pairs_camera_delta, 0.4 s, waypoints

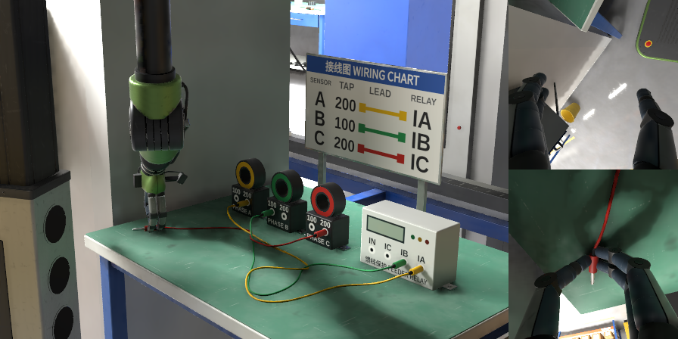R -248 135 1892, -1 96 28, 39 26 -88, 5, tips 0 -11 144, 12 11 146, -12 11 146. L -531 46 1769, 12 77 62, -28 63 -72, 126, tips 0 75 145, 12 -74 147, -12 -74 147. Base. Camera 681, 0 -96 -28

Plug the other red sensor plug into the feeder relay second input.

R: position x=+5 y=-23 z=-12 rotation rx=-0.1 ry=+0.0 rz=+0.0 grip=-5 thumb thumb_x=+0 thumb_y=+24 thumb_z=-14 index index_x=+0 index_y=-20 index_z=-10 middle middle_x=+0 middle_y=-20 middle_z=-10 | L: position x=+0 y=+0 z=+0 rotation rx=+0.1 ry=+0.0 rz=+0.1 | base forward=+0 left=+0 turn_left=+0.0
